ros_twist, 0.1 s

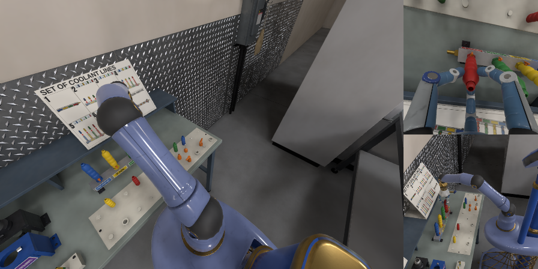R 595 -111 152, -1 -1 -100, 34 94 -1, 28, tips 0 -22 145, 19 11 145, -19 11 145. Base. Camera -9 90 728, 43 -52 -74, -77 -64 0

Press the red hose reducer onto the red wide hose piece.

twist: {linear: {x: 0.003, y: 0.000, z: 0.010}, angular: {x: 0.00, y: 0.00, z: 0.00}}
gripper: {position: 0.036}
thumb: {thumb_x: 0.000, thumb_y: -0.043, thumb_z: 0.001}
index: {index_x: 0.042, index_y: 0.026, index_z: 0.002}
middle: {middle_x: -0.041, middle_y: 0.026, middle_z: 0.002}
cmd_vel: {linear: {x: 0.000, y: 0.000}, angular: {z: 0.00}}
